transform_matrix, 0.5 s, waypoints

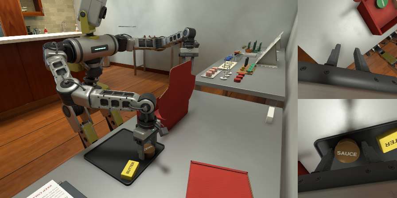R 575 -211 821, 0 0 -100, -1 -100 0, 70. L 478 350 1011, 13 -23 -97, -77 -63 5, 35. Base. Camera 904 -662 1301, -53 74 -42, 82 57 -1
right matrix: 1.000 -0.009 -0.004 0.575 -0.009 -1.000 0.004 -0.211 -0.004 -0.004 -1.000 0.821; gripper: 0.070
left matrix: 0.622 -0.772 0.130 0.478 -0.739 -0.634 -0.228 0.350 0.258 0.045 -0.965 1.011; gripper: 0.035
base: 0.000 0.000 0.000

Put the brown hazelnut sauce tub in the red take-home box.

right matrix: 1.000 -0.009 -0.003 0.574 -0.009 -1.000 0.003 -0.212 -0.003 -0.003 -1.000 0.820; gripper: 0.065
left matrix: 0.622 -0.772 0.130 0.478 -0.739 -0.634 -0.228 0.350 0.258 0.045 -0.965 1.012
